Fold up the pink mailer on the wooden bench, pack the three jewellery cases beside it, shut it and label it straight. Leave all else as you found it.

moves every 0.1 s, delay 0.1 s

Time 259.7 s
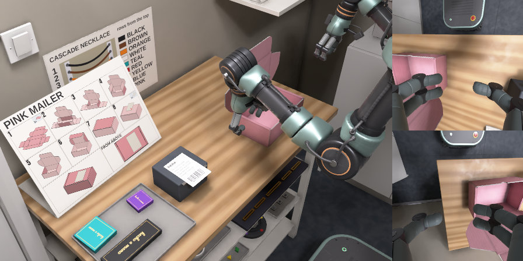C540 R608679552476597500436484425046t500468629i512531631m488531631e672659504 L534689476519596521436529429045t500532630i512470630m488470631e579657412

R520495503 L470499454494501503500
R509497502499500499500 L467500454495500502500
R502499500 L465501456495500502500
L464501457494500502500
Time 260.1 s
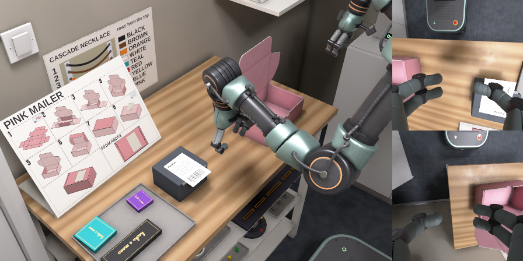C540 R615677554477597500435485425046t500468629i512531631m488531631e684658511 L520689456515598512434519427045t500532630i512470630m488470631e567651395

L464501459495500502500
L463501461495500502500
L462501461495501502500
L462501463495501502500
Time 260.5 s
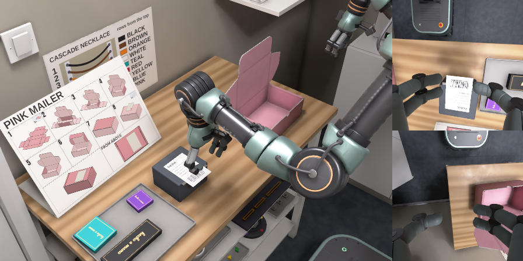C540 R615677553477597500435485425046t500468629i512531631m488531631e684658511 L501690436513599504434511426045t500532630i512470630m488470631e554639382

L460501463494500503500
L459502464494500503500
L460503465495500503500
L470502474496500502500
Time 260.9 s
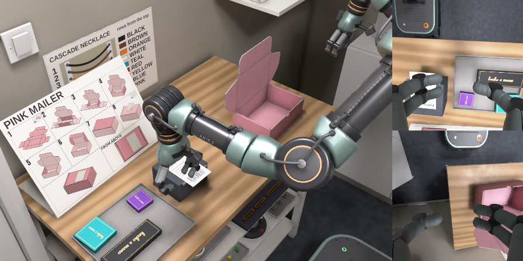C540 R615677553477597500435485425046t500468629i512531631m488531631e684658511 L483691420510599496433503426045t500532630i512470630m488470631e547633383

L481501484
L491500492
L499499498499500501500
hold
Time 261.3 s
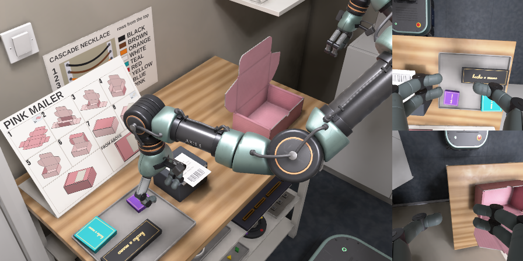C540 R614677553477597500435485425046t500468629i512531631m488531631e684658511 L477692415509599494433502426045t500532630i512470630m488470631e544632385

hold
hold
hold
R502500500 L502498500
R504499501
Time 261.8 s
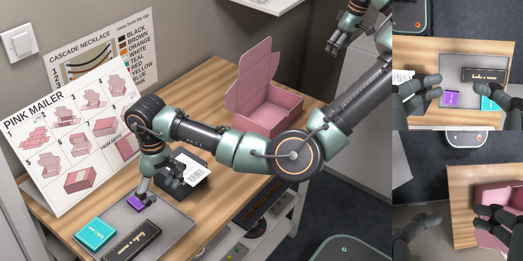C540 R615677553477597500435485425046t500468629i512531631m488531631e684658511 L478692416509599493433501426045t500532630i512470630m488470631e545632385

hold
hold
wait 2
Lt500504505i500495505m500495505
Lt500516513i500483513m500483513
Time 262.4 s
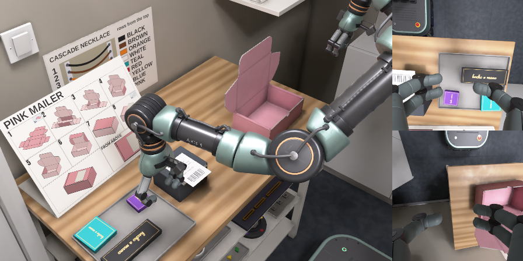C540 R615677554477597500435485425046t500468629i512531631m488531631e685658512 L478692415509599493433501426045t500532630i512470630m488470631e545632385

Lt500530516i500468516m500467516
Lt500536511i500464511m500464511
Lt500525504i500477505m500477504
Lt500515499i500489500m500488499
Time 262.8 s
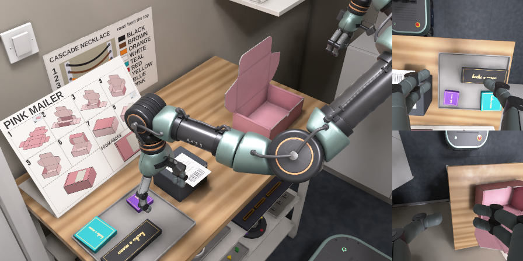C540 R615677554477597500435485425046t500468629i512531631m488531631e685658512 L478692415509599493433501426103t500559646i512440647m488439647e545632385

Lt500507498i500495499m500495499
Lt500504499
hold
Rt500496505i500504504m500504504 Li500499500
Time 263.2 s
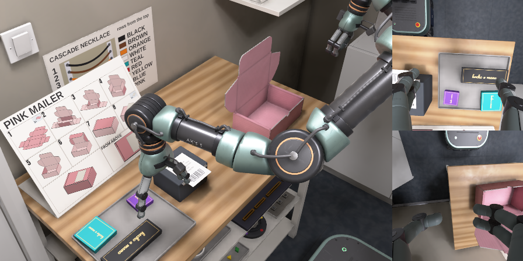C540 R615677554477597500435485425046t500468629i512531631m488531631e685658512 L478692415509599493433501426126t500575645i512427647m488427646e545632385

Rt500488513i500517513m500517513
Rt500469517i500532516m500532516
Rt500463511i500536511m500536511
Rt500474505i500523505m500523505
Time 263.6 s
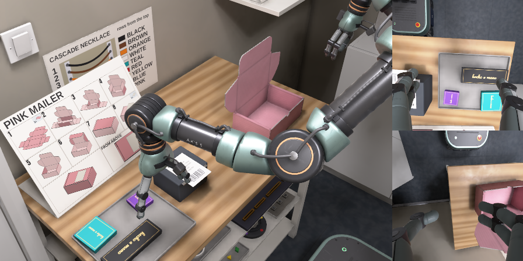C540 R615677554477597500435485425075t500455642i512547643m488547643e685658512 L478692415509599493433501426126t500575645i512426646m488426646e545632385

Rt500485499i500511500m500511500
Rt500494499i500505499m500505499
Rt500496499i500503499m500503499
hold
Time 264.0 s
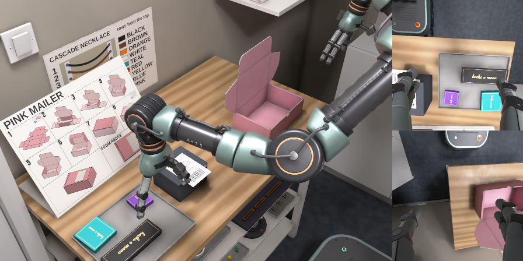C540 R615677554477597500435485425126t500426646i512572647m488572647e685658512 L478692415509599493433501426126t500575645i512426646m488426646e545632385

B502508500
B505522500
B509537499
B511547499
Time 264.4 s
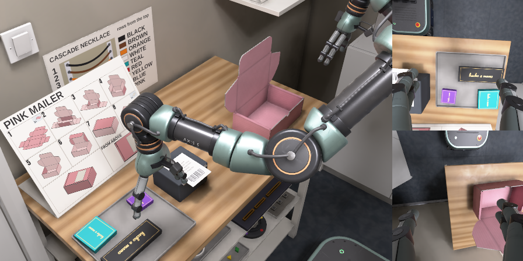C540 R612678551476597500435484425126t500425645i512573646m488573646e682658510 L474690413508599493433500426126t500575645i512426646m488426646e541632383

B512552499
R498499497 B511550500
B509541500
B507528500
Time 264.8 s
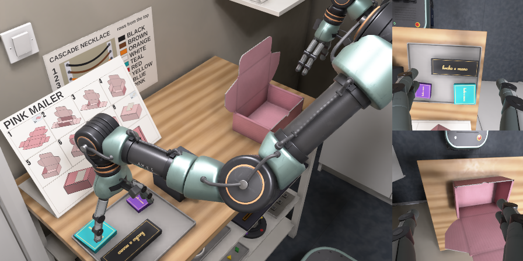C540 R591677537478597501435486425126t500425645i512573646m488573646e664658497 L453693399509599494433502426126t500575645i512426646m488426646e523632371

hold
hold
hold
hold
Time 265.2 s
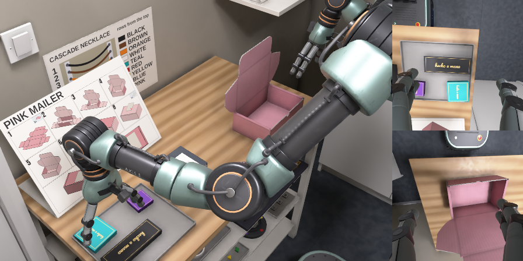C540 R589678536477597500435485425126t500425645i512573646m488573646e659658494 L451691398508599493433501426126t500575645i512426646m488426646e518632367

hold
hold
hold
hold
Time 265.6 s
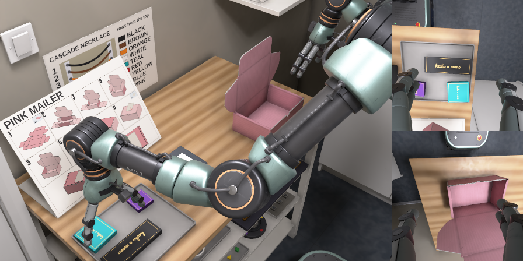C540 R588677535477597500435485425126t500425645i512573646m488573646e658658493 L450692397509599493433501426126t500575645i512426646m488426646e517632367

hold
hold
Rt500505500i500495500m500495500 L502502501500494501500t500495500i500505500m500505500
Rt500512500i500488500m500488500 L503506501500486501500t500487500i500512500m500513500
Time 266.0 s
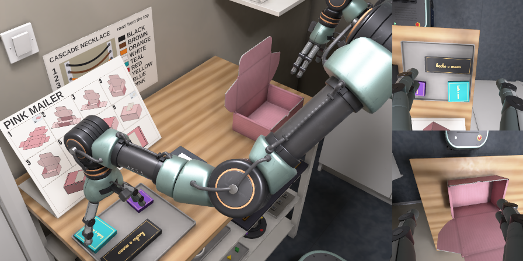C540 R589677535477597500435485425126t500426646i512572647m488572647e658658493 L451692398508599494436501423126t500574645i512427647m488427647e518632367

Rt500512500i500488500m500488500 L504510502500479501500i500512500
Rt500510500i500489500m500489500 L506512504500473502500t500490500i500511500m500511500
Rt500507500i500488500m500489500 L507514505500470503500t500493500i500511500m500512500
Rt500506500i500495500m500495500 L507513505500471503500t500494500i500511500m500512500
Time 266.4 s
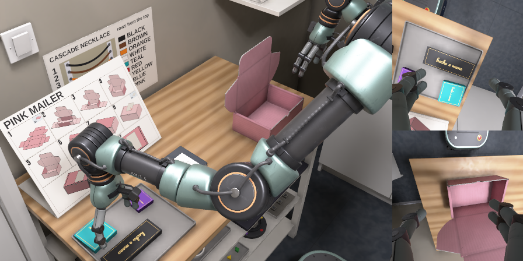C540 R588677535477597500435485425104t500438646i512559647m488559647e658658493 L452697399508600496464499407104t500561646i512440647m488441647e519633367

Rt500506500i500495500m500496500 L507513504500470502500t500495500i500511500m500512500
Rt500507500i500497500m500496500 L506513504500470502500t500494500i500511500m500512500
Rt500502501i500493500m500494500 L506513505499470503500t500493500i500510500m500505500
Rt500499500i500498500m500498500 L506513505499470503500t500492500i500505500m500505500
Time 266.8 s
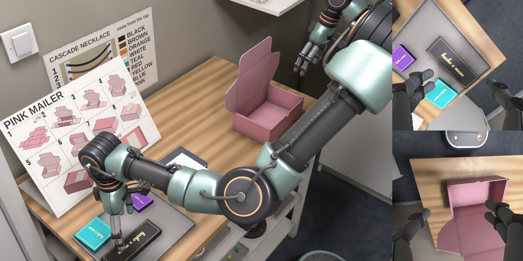C540 R588677535477597500435485425090t500446646i512552647m488553647e658658493 L454703401506600499509498400083t500555646i512454647m488455647e522636366

Rt500502499m500499500 L506513504500471502500t500491500i500504500m500503500
Rt500510500i500493500m500492500 L506513504500470502500t500494500i500500499m500501500
Rt500502499i500501500m500501500 L507514504500470503500t500495500i500507500m500507500
Rm500501500 L506513504500471503500t500500499i500501500m500501500
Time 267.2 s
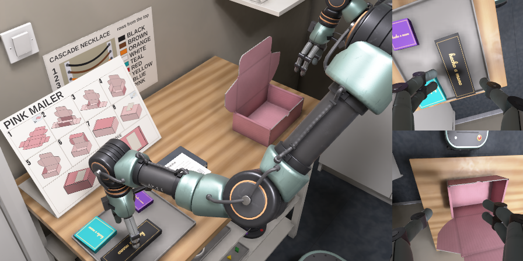C540 R588677535477597500435485425080t500450646i512548647m488548647e658658493 L456710403503600500551499414071t500546646i512458646m488458647e525639367

Rm500504500 L505509504500478502500t500497500
Rt500499500 L504506502500485501500
L502502501500493501500
hold
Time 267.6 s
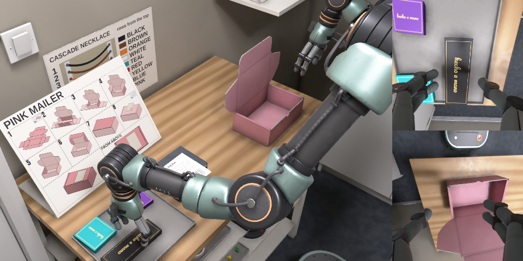C540 R588677535477597500435485425086t500448645i512551647m488551647e658658493 L458714404500600500574500433066t500543646i512460647m488459647e527641368

L501499500500500500500
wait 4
L501498499
hold
L501498499
hold
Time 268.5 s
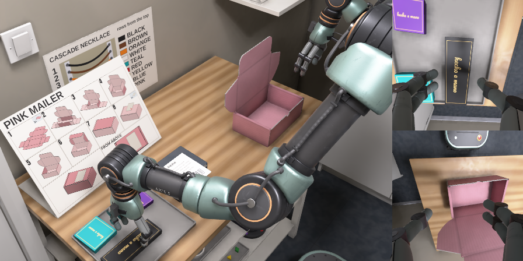C540 R588677535477597500435485425086t500448646i512551647m488551647e658658493 L458714404500600500574500433066t500542646i512459647m488459647e527641368

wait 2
L499506497
L497514495
L498517497
L500516499
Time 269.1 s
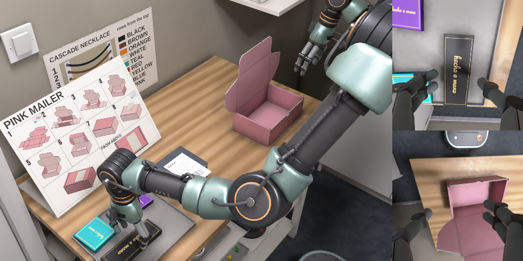C540 R588677535477597500435485425086t500448646i512551647m488551647e658658493 L457717403500600500574500433066t500542646i512459647m488459647e527641369

L501513500
L501510500
L501506500
L501503500
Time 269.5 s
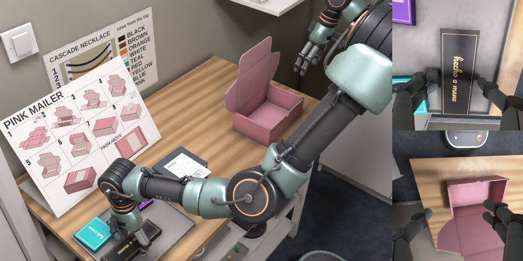C540 R588677535477597500435485425086t500448646i512551647m488551647e658658493 L456723403500600500574500433066t500542646i512459647m488459647e527642373

hold
L501499500
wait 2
Lt500495500i500505500m500505500
hold
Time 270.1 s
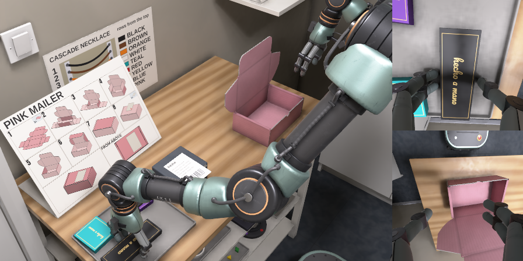C540 R588677535477597500435485425086t500448646i512551647m488551647e658658493 L456725403500600500574500433066t500542646i512459647m488459647e527642373

Li500505500m500505500
Lt500495500i500505500m500505500
Lt500495500i500505500m500505500
Lt500495500i500505500m500505500
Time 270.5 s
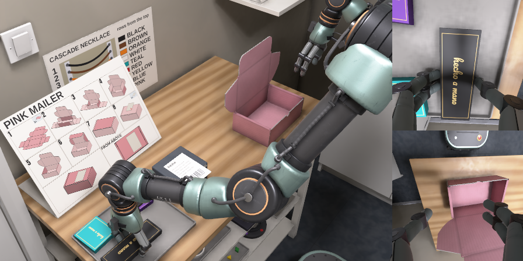C540 R588677535477597500435485425086t500448646i512551647m488551647e658658493 L456725403500600500574500433053t500536646i512466647m488465647e527642373

Lt500499500i500501500m500501500
Lt500493498i500504499m500504499
Lt500487497i500509498m500509498
Lt500483496i500512498m500512498
Li500512498m500512498
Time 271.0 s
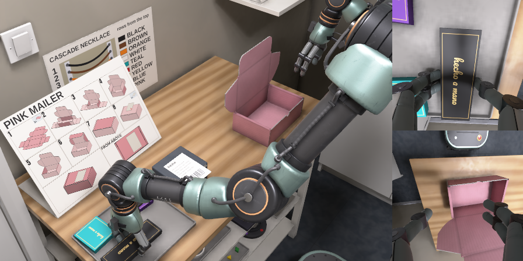C540 R588677535477597500435485425086t500448646i512551647m488551647e658658493 L456725403500600500574500433049t500533645i512467646m488467646e527642373

Lt500484496i500513497m500513497
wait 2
L501491500
L501480500
L504467502500499500500
L509455507500498500500
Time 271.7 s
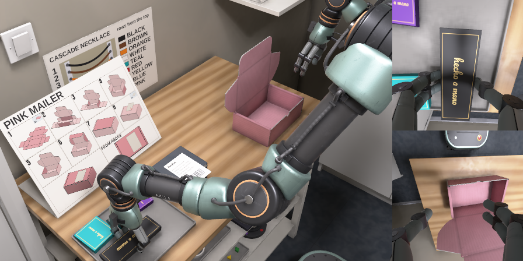C540 R588677535477597500435485425086t500448646i512551647m488551647e658658493 L456719403500600500575500433049t500533645i512467646m488467646e527642371

L518453515500497500500
L528461525500496500500
L535473534500495500500
L539484539500495499500
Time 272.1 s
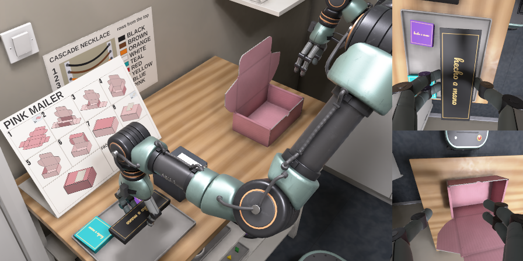C540 R588677535477597500435485425086t500448646i512551647m488551647e658658493 L465701411499600500578501437049t500533645i512467646m488467646e529640363

L541492541500494499500
L541497540500494500500
L541499539500494500500
L541500539500494499500
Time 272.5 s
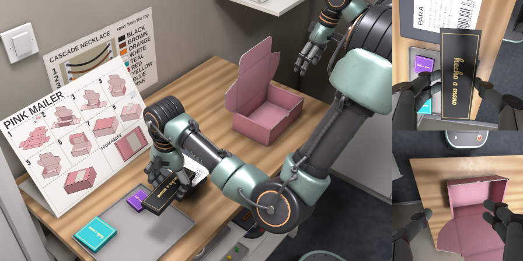C540 R588677535477597500435485425086t500448646i512551647m488551647e658658493 L483699429499600500583501444049t500533645i512467646m488467646e538649372

L541500540500494499500
L541500540501494499500
L541500539501494499500
L542501540501494499500
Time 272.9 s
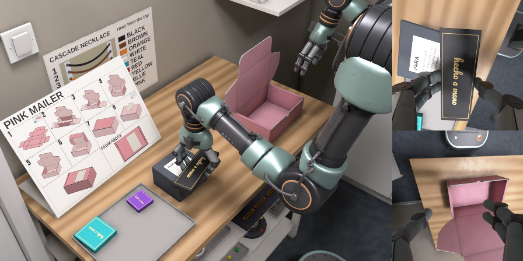C540 R588677535477597500435485425086t500448646i512551647m488551647e658658493 L503699448501600500588500453049t500533645i512467646m488467646e559658395

L536501535501495499500
L525500524501497499500
L514500513
L506500505
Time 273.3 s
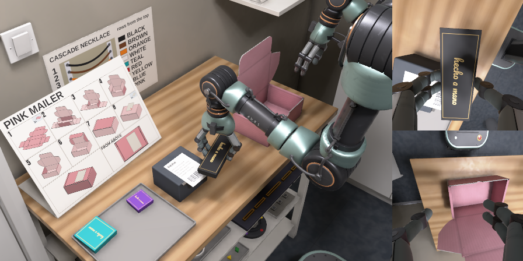C540 R589677535477597500435485425086t500448646i512551647m488551647e658658493 L514700460502600502591499458049t500533645i512467646m488467646e570658407

L501500500501500500500
hold
hold
hold
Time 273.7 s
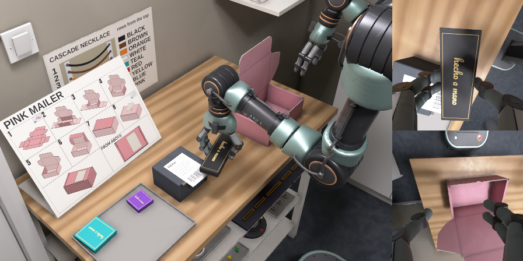C540 R588677535477597500435485425086t500448646i512551647m488551647e658658493 L514700460502600502591499458049t500533645i512467646m488467646e572658408

hold
L500499498
hold
hold
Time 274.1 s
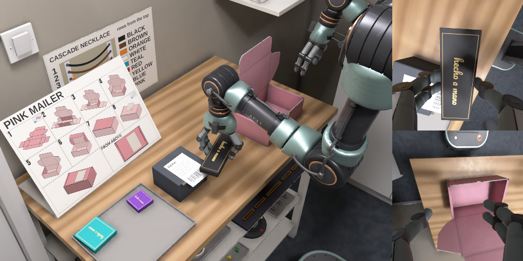C540 R589677535477597500435485425086t500448646i512551647m488551647e658658493 L514700460502600502591499458049t500533645i512467646m488467646e572658408

hold
B500497498
B500487491
B499473481
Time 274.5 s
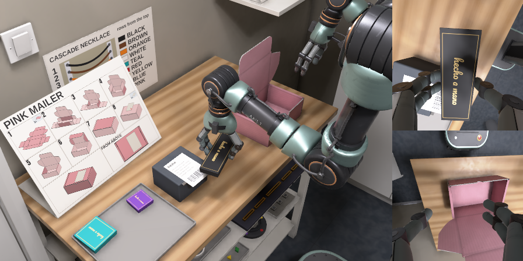C540 R589677536477597501435485426086t500448646i512551647m488551647e658658493 L515700461502600503590499457049t500533645i512467646m488467646e572658408

B499459472
B498450466
B498443461
L502499500 B497440458
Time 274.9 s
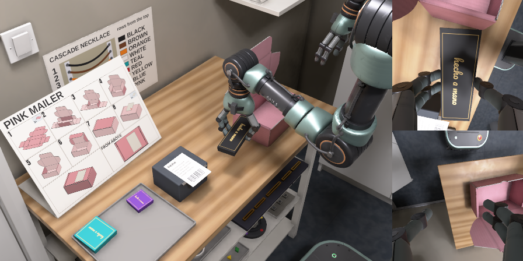C540 R618678555477597503427485433086t500448646i512551647m488551647e683658506 L536700489502600502585499448049t500533645i512467646m488467646e587658430

B497441459
B497446462
B498453467
B499466475
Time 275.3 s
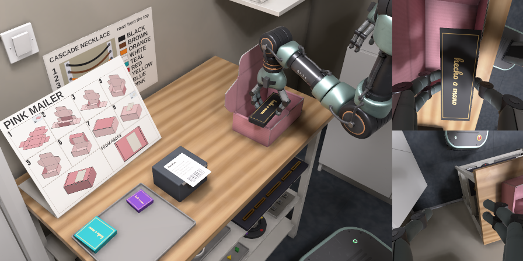C540 R650678571477597505420484442086t500448646i512551647m488551647e708658515 L561700515502600502579499439049t500533645i512467646m488467646e605658450

B500478484
hold
hold
hold
